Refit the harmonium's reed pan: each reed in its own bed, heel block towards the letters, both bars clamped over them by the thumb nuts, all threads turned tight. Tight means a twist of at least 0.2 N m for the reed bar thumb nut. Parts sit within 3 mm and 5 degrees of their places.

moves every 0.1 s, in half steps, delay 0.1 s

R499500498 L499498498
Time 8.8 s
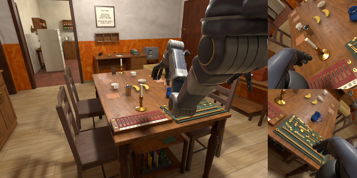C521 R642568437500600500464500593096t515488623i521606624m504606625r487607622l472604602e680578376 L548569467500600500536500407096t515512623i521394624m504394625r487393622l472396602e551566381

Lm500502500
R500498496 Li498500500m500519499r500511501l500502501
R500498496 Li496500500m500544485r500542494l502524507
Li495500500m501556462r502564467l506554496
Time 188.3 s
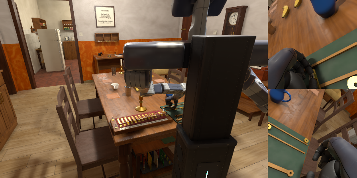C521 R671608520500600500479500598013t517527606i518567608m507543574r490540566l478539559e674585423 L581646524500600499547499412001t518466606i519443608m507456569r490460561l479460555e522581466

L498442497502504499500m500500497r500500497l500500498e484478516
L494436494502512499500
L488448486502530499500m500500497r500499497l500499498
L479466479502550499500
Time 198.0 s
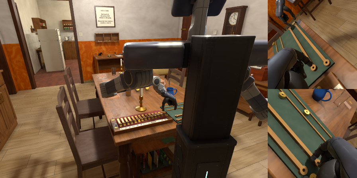C521 R671637510500600500441500581022t515520624i515572625m507543574r490540566l478539559e668594417 L567627482500600500405499469044t515493625i515412626m506457574r490460566l479461559e468582453

Rt500500499i500499500 L534502490500416500500i500504500
R499498498t500507499i500493499m500500499r500500499l500500499 L534500490503416501500t500491500i500507500
Rt500502500i500501500m499500500r500500501l501500500 L534500490503416501500t500498500i500502500
Rt500507499i500495499m500500499r500500499l501500499 L533504489501416502500t500501500i500500499
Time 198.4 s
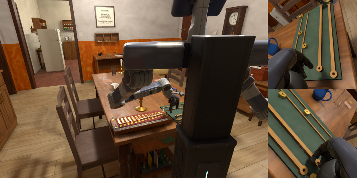C521 R671637510501600500441500581016t515525624i515567625m506543573r490540565l479539559e668594417 L575627481501600499442500419033t515487625i515420626m506457574r490460566l479461559e483596450

Rt500498501i500504501m500500501r500500501l500500501 L528512489501424502500t500495500i500505500e596528508
L522522490501438502500t500489500i500505500e576516506
L512536493501460502500e547514494
L504544495501480502500t500496500i500505500e521514488
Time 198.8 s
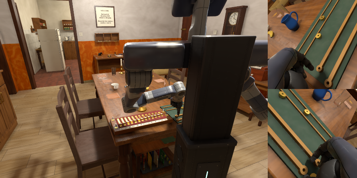C521 R671637510500600500441500581019t515523625i515571626m506543574r490540566l478539560e668594417 L580631479501600500485500401024t515480625i515424626m506457574r490460566l479461559e499601450

L501538497i500502500e505510488
L499526498500498500500t500496499i501508499m500500499r500500499e500506491
Lt499500500i500501500m500499500r499500500e498502497
Lt500494499i500507499m500500499r500500499
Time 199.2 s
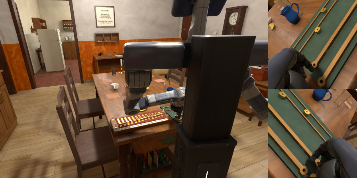C521 R671637510501600500441500581019t515523625i515571626m506543574r490540566l478539560e668594417 L580638479500600500488500401019t515477624i516429625m506457574r490460566l479461559e500602448

L499498498t500499500i499500500m500500501r500500501
Lt500501500
Lt500502500
hold
R496496497
hold
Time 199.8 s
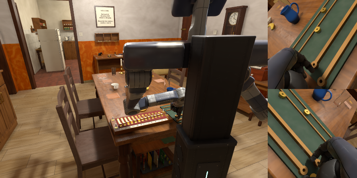C521 R670637510500600500441500581019t515523625i515571626m506543574r490540566l478539560e668594417 L581638479500600500488500401019t515477624i515429625m506457575r490460566l479461559e500602448

hold
R499510498t500501500i499499500 L499512498
R497522499 L499524498t500497500i500503500m500500499r500500499
R497524499i500499500 L499526498t500499500i500501500m500500499
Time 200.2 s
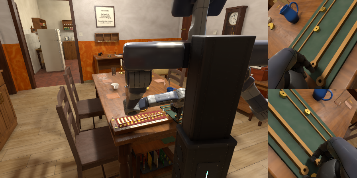C521 R670639510500600500441500581019t515523625i515571626m506543574r490540566l478539560e668594417 L581640479500600500488500401019t515477624i515429625m506457575r490460566l479461559e500602448

R499520498i500499500 L497522499t500496499i500505499
R499516498 L499516498t500501500i500499500m500500501
R499512498 L499512498i500499500m500500501
Lt500502501
